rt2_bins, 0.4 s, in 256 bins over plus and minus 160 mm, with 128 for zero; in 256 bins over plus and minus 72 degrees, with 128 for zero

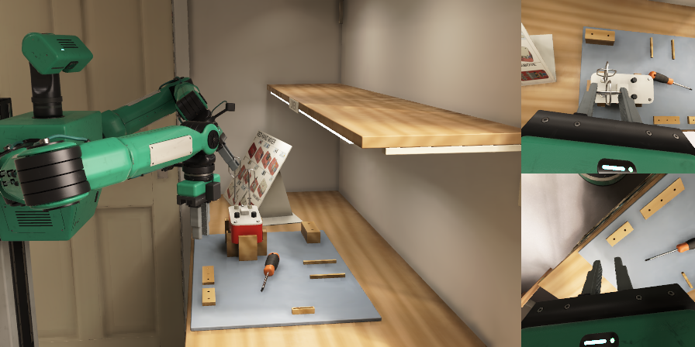R 467 -279 185, 0 1 -100, 42 91 1, 21. L 525 162 246, 57 -4 -82, -3 -100 2, 35. Base. Camera 595 -1499 577, 0 98 -21, 100 -1 -1

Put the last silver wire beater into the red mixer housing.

0 128 128 128 128 128 128 206 128 128 120 128 128 128 197 128 128 128
